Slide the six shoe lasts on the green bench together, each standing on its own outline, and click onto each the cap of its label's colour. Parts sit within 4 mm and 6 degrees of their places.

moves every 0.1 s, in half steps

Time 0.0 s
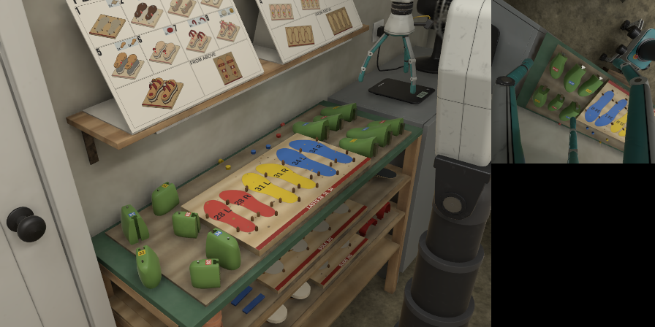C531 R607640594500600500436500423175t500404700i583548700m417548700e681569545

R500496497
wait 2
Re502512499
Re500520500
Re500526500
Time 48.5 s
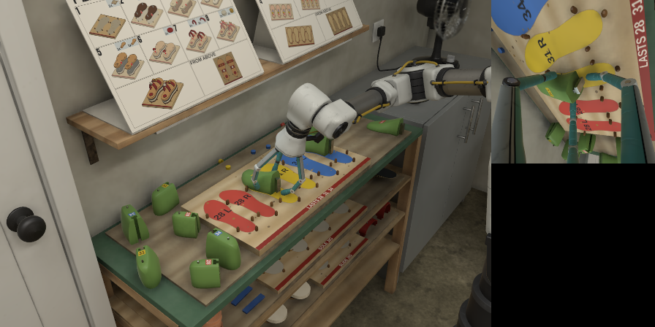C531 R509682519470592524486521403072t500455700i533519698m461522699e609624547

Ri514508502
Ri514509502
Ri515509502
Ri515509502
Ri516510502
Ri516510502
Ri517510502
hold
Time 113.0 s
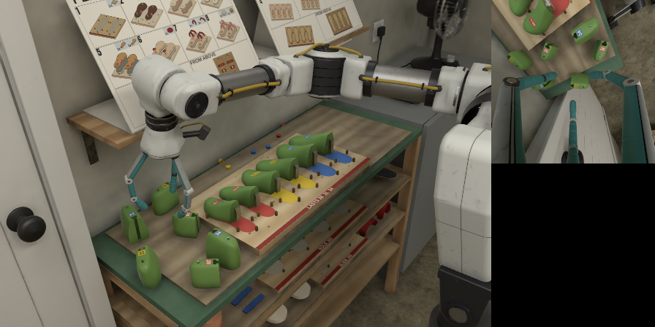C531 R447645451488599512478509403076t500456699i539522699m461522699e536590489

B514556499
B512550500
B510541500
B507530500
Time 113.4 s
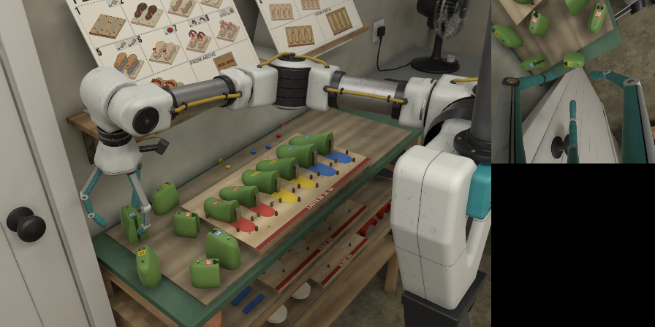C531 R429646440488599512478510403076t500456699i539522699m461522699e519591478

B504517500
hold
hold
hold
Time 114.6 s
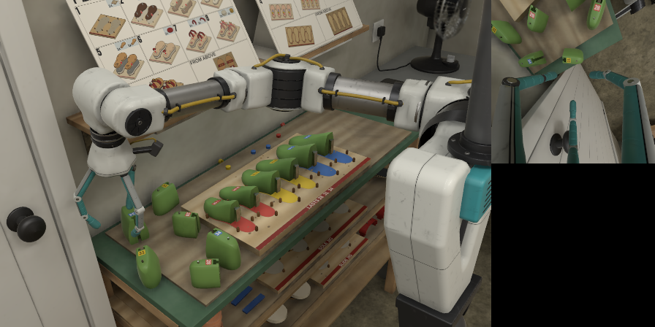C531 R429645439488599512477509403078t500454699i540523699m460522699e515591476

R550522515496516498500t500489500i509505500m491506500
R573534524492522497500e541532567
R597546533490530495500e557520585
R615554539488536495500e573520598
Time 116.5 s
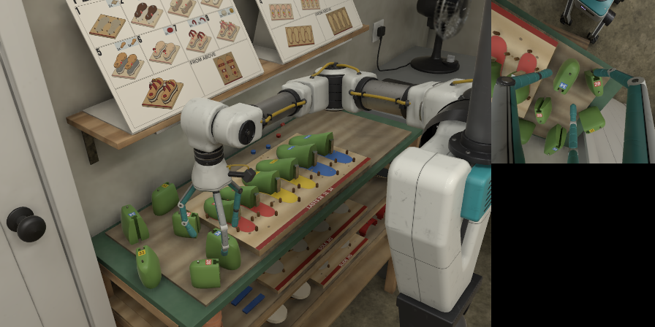C531 R475671455500600500433500426097t500445699i548527699m452528699e547609510

R498498494
hold
hold
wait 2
R500504497
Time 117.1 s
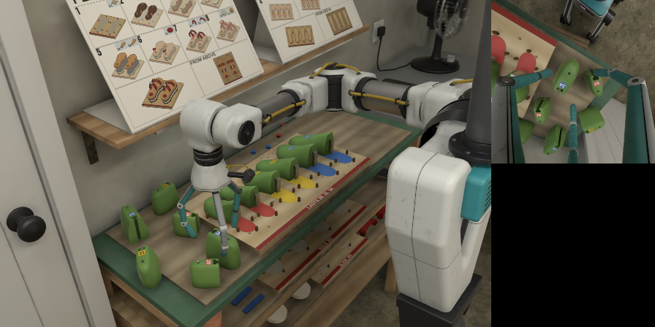C531 R474671454500600500433500426097t500445699i548527699m452528699e547609510

R500510497
R500524497
R500536497
R500548497
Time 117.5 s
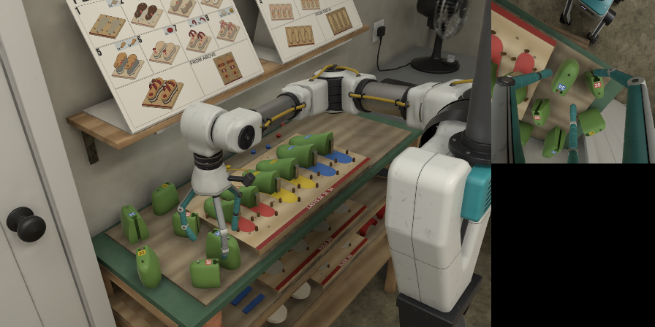C531 R474675454500600500433500426097t500445699i548527699m452528699e547610510

R500554497
R500550497
R499540496
R500528497
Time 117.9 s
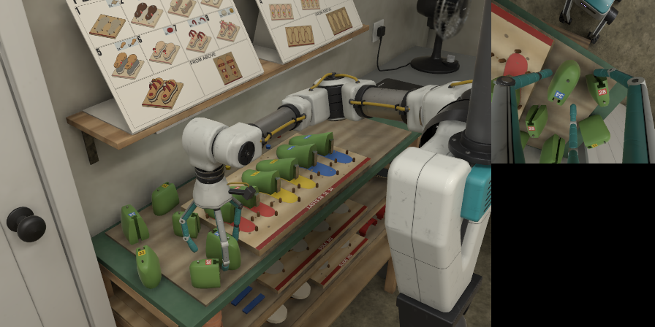C531 R474683454500600500433500426097t500445699i548527699m452528699e548615509

R500516497
R500508497
hold
hold
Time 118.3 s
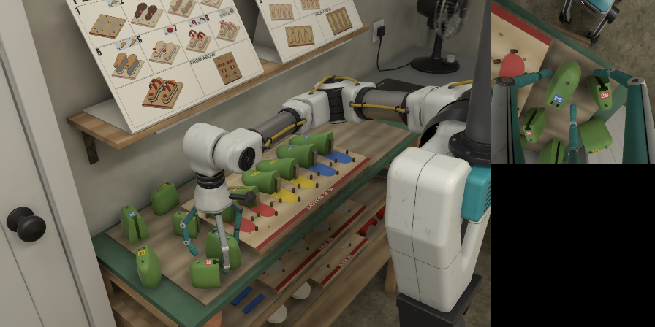C531 R474685454500600500433500426097t500445699i548527699m452528699e548616509

Rt500503500i497499500m503498500
Rt500506500i495498500m505497500
hold
Rt500505500i496497500m504497500
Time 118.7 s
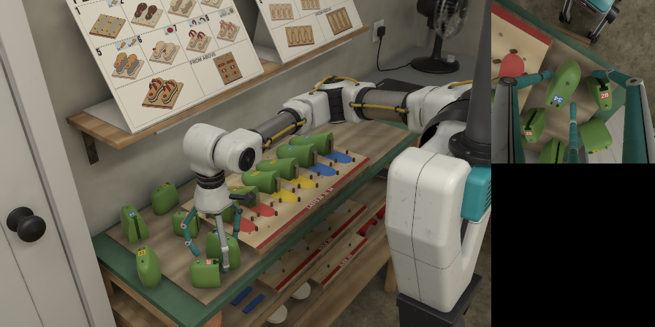C531 R474685454500600500433500426088t500449699i544526699m456525699e548616509

Rt500501500i496497500m504497500
Ri496497500m504497500
Rt500499500i496498500m504498500
Ri496498500m504498500
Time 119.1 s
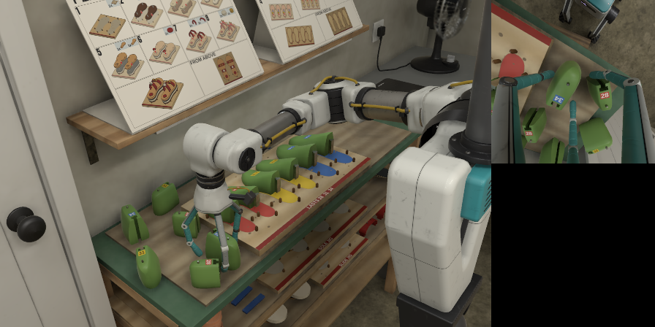C531 R474685454500600500433500426080t500450699i539522699m461522699e548616509

Ri496498500m504498500
Ri496498500m504498500
Ri496498500m504498500
Ri496498500m504498500
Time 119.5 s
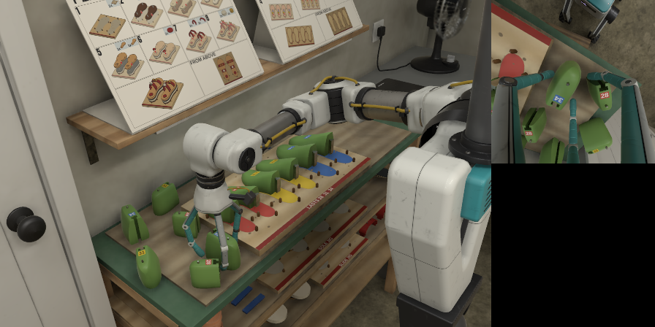C531 R474685454500600500433500426073t500450699i534520699m466520699e548616509

Ri496498500m504498500
Ri496498500m504498500
Ri496498500m504498500
Ri496497500m504498500
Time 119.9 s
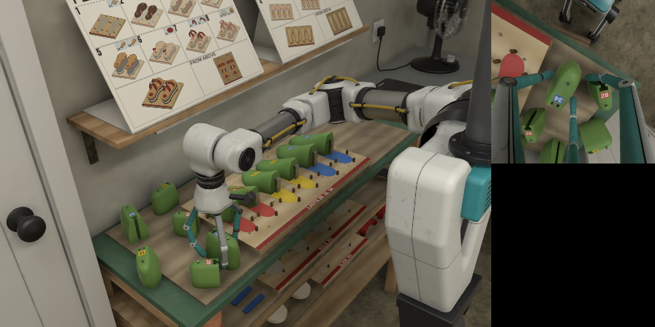C531 R474685454500600500433500426067t500450699i530518699m470518699e548616509

Ri496497500m504498500
Ri496497500m504498500
Ri496498500m504498500
Ri496498500m504498500
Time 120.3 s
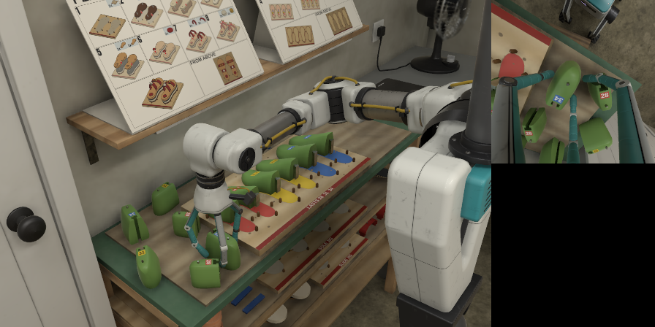C531 R474685454500600500433500426059t500450699i524514699m475515699e548616509

Ri496498500m504498500
Ri496498500m503497500
Ri496498500m503497500
Ri496498500m503497500
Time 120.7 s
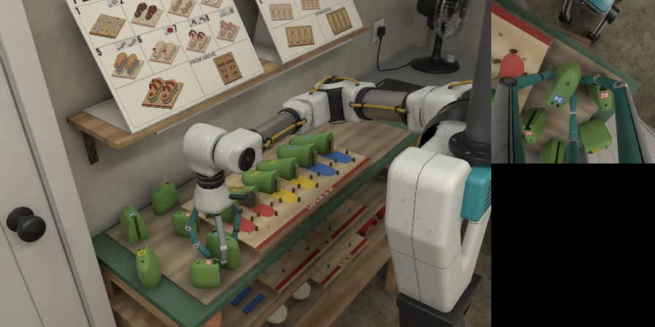C531 R474685454500600500433500426052t500449699i520511699m479513699e548616509

Ri496498500m504498500
Ri496498500m504497500
Ri501500500m504497500
Ri501500500m504497500
Rm504497500
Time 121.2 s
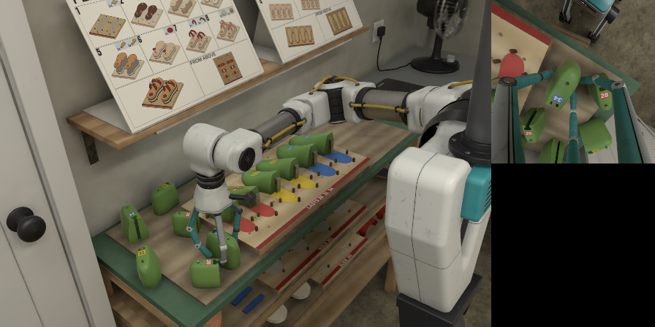C531 R474685454500600500433500426049t500449699i518511700m482511700e548616509

Rm505496499
Rm505496499
Rm505496499
hold
Rm505496499
Rt500501500
Rm505496499
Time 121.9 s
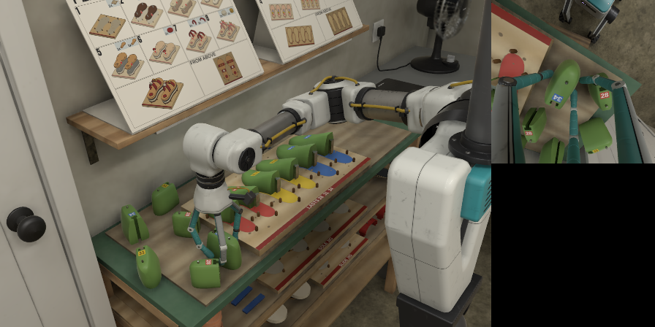C531 R474685454500600500433500426047t500448699i519511700m487509700e548616509

Rt500501500m504495499
Rm504495500
Rm504495499
Rt500501500m505495499
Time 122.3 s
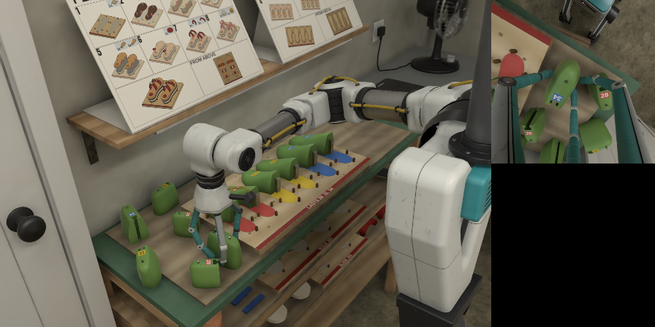C531 R474685454500600500433500426046t500447699i519511700m489509700e548616509

Rm506494499
Rt500501500
Rt500501500m505494499
Rt500501500m506494499
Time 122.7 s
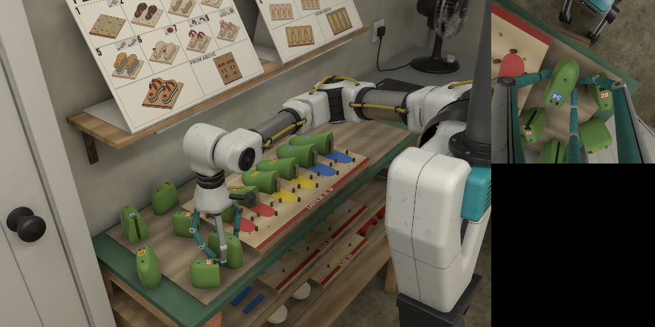C531 R474685454500600500433500426045t500446699i519511700m492507701e548616509

Rt500503500i497498499m505495497
Rt500511499i489493496m512491494
Rt500518499i482489493m518487490
Rt500520498i482490493m519485490
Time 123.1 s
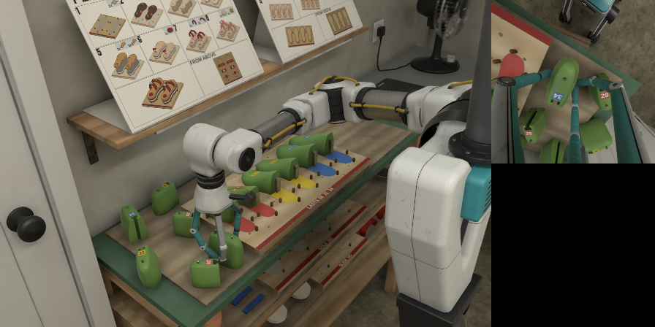C531 R474685454500600500433500426037t500446699i512507697m498507699e548616509

Rt500520498m516483491
Rt500520498i487492495
Rm514483492
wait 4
R502494496
R502490496
R505480493m513482491
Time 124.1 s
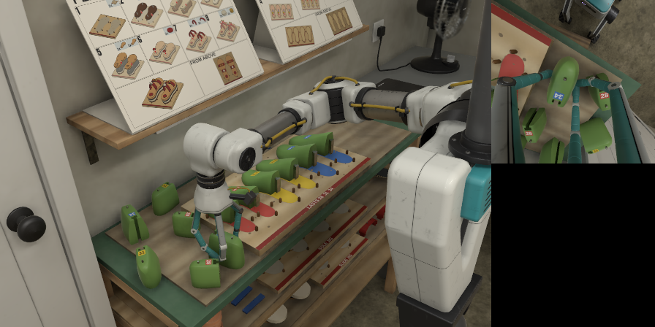C531 R474685454500600500433500426034t500448699i509505697m501507698e548616509

R508472491e497480503
R511466488502500499500
R512466487
R510470487
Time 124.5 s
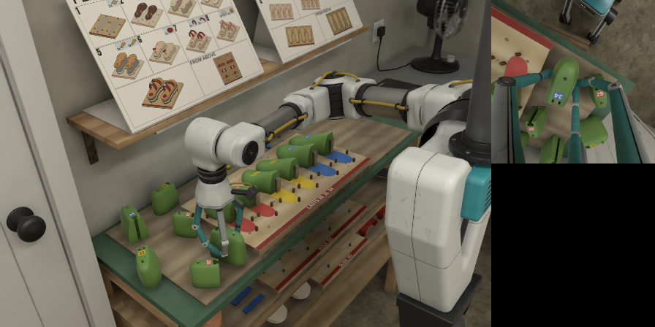C531 R476681453500600500433500426034t500448699i509505697m501507698e548613510

R508478488
hold
Ri487492495m513481491
hold
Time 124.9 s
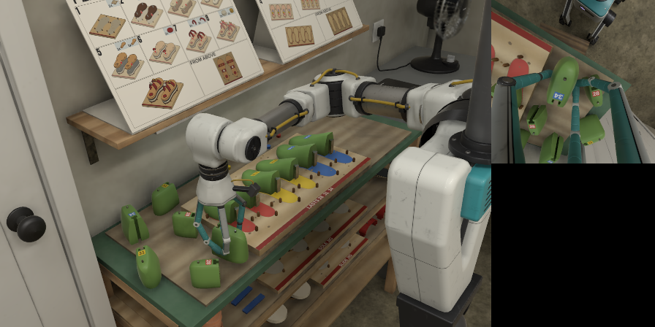C531 R477678452500600500433500426034t500448699i509505697m501507698e547612510

hold
R508492506
R517488514500502500500
R535480535
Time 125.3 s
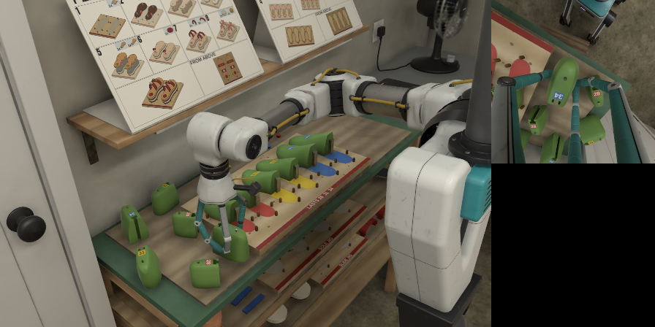C531 R478678453500600500432500426033t500448699i509505697m501507698e548612510

R553472552500502500500m512480491
R569464572500504500500
R581460583
R589460589502504499500
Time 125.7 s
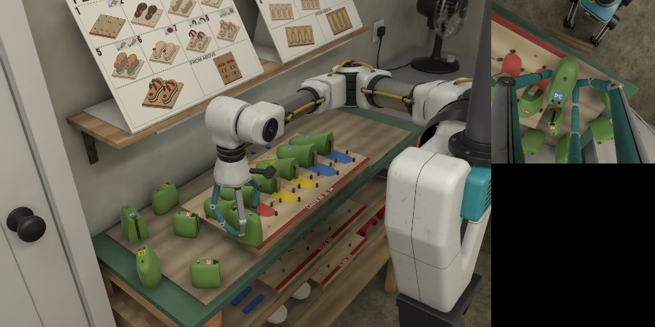C531 R487673463499600500431499427033t500447699i509505697m500506699e561610518

R592462592502504499500
R594468596
R593472597500504500500
R596480597499506498500e638478527
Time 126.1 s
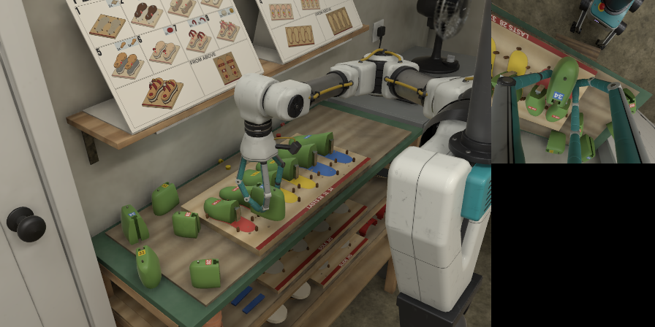C531 R502668479499600500430499429033t500447699i509505697m500506699e581606525

R596484597e639478518
R596486597502506499500e637478510
R594486598502506499500
R594484598502506499500
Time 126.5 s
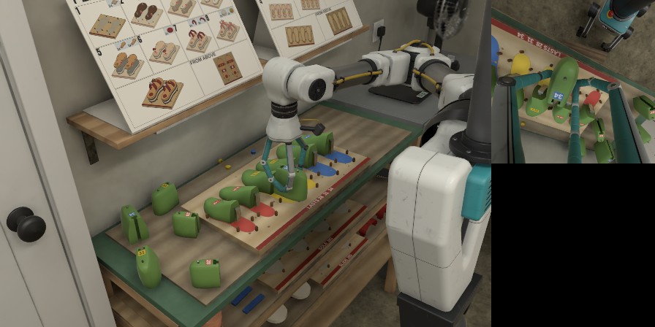C531 R517666495499600500428499431033t500447699i509505697m500506699e603603527

R594484598m512479491
R596484597502504499500
R596484597502504499500
R596482597502506499500
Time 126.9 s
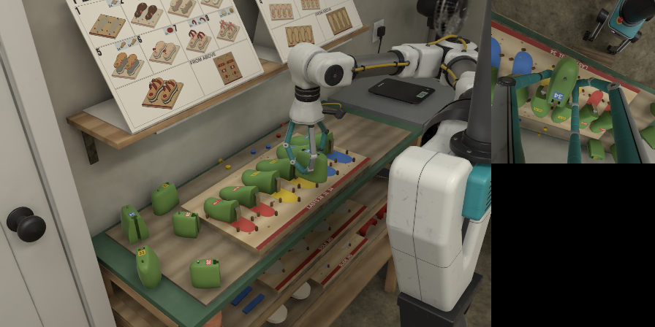C531 R530665509499600499426499433033t500447699i509505697m500506699e623601525

R596480597
R596480597502504499500
R593482594500504500500
R583486582
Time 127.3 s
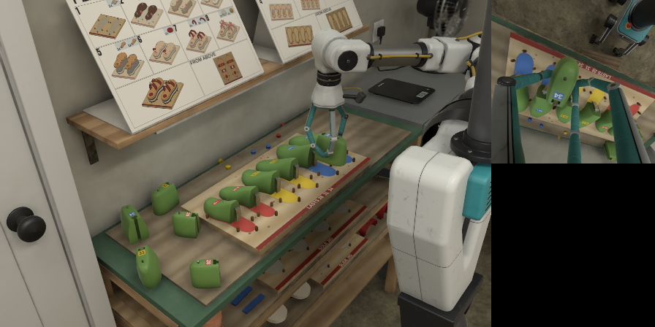C531 R547662528499600499424499435033t500447699i508505697m500506699e639598520

R567492566
R546498545502502499500
R528502526
hold
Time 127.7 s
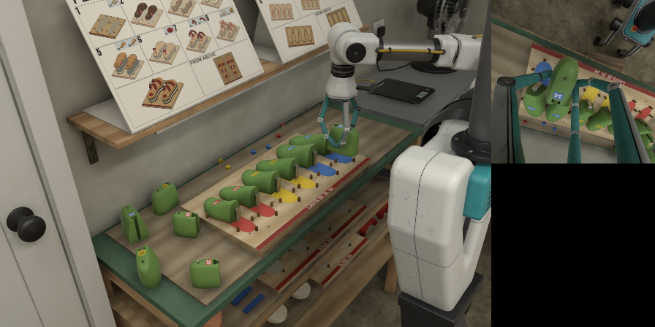C531 R556662537499600499424498436033t500447699i508505697m500506699e646597517

Rt501520498m512478490
hold
hold
hold
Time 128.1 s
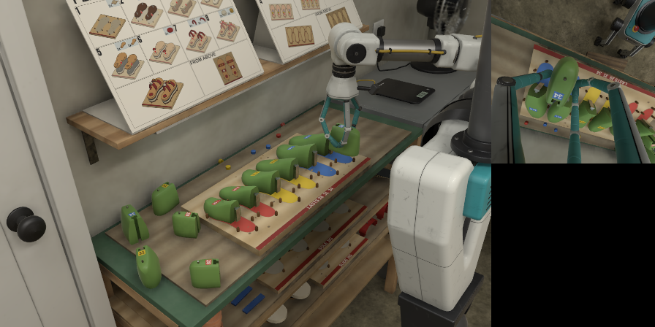C531 R557662538499600499423499436033t500447699i508505697m500506699e646597516

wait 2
R501496502
R502496512
R503496529
R504496544
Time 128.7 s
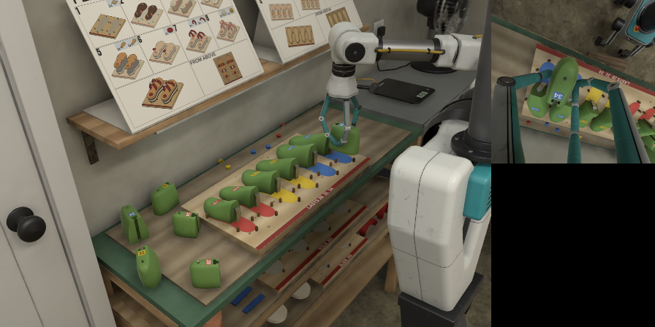C531 R557662540499600499423499436033t500447699i508505697m500506699e646597517

R505496559
R506498566e490494506
R506500566e485498507
R502502558e485500507
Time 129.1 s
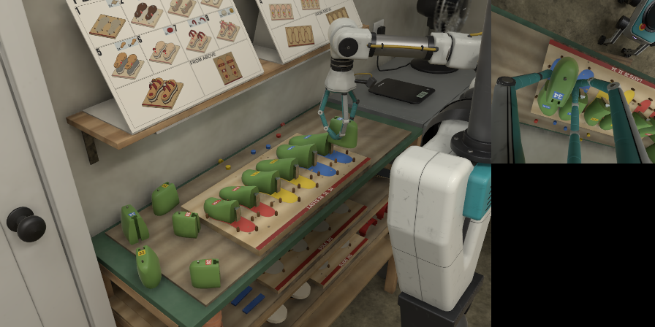C531 R558663551499600499423499436033t500447699i508505697m500506699e644597518

R502506543
R499510527
R497510515501498502500
R495508507
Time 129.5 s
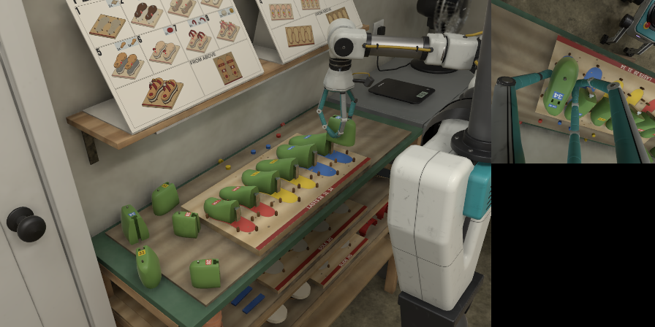C531 R557665556499600499424498435033t500447699i508505697m500506699e642597518

R497508503
R497506500502500499500
R499506498m511478491
R499504496
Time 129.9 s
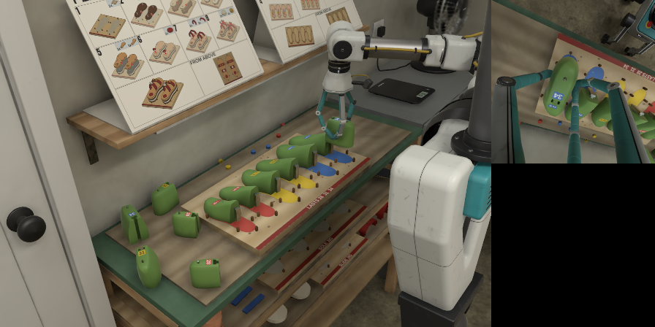C531 R557667557499600499424499435033t500447699i508504697m500506699e642598519

R500502497
R500502497
hold
hold
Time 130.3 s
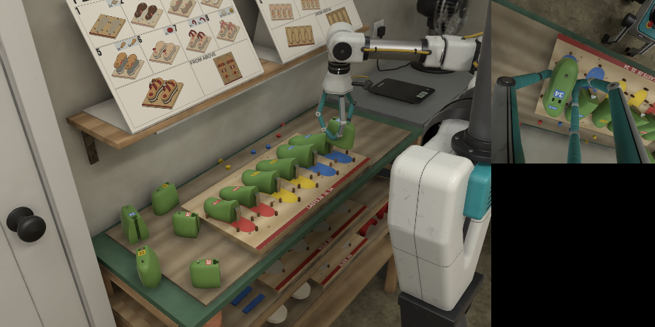C531 R557667557499600500424499435033t500447699i508504697m500506699e641598519

hold
hold
R499494496
R499492498
hold
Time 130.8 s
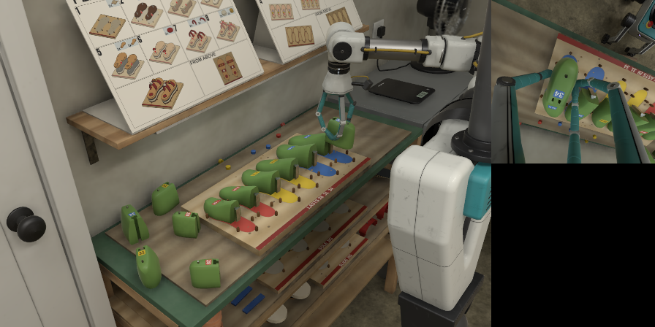C531 R557667557499600500424499435032t500447699i508504697m500506699e641598519

R502492499
R502494499
hold
hold
R499496496
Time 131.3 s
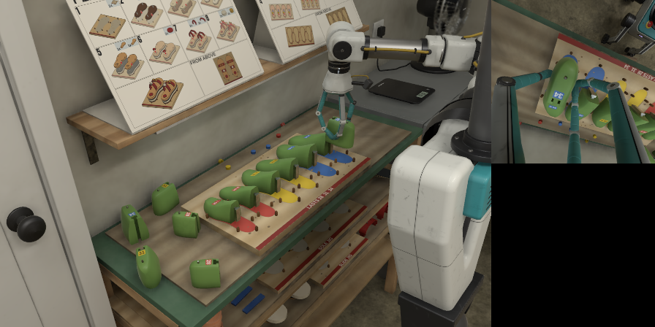C531 R557667557499600499424499435032t500447699i508504697m499506699e641598519

R498496494
hold
R496496493
hold
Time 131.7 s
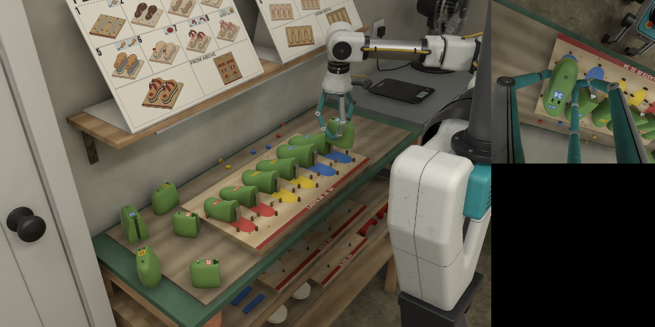C531 R557667557499600499424499435032t500447699i508504697m499506699e641598519

hold
R500496497
R502496499
R503496500
R503498500500500500500
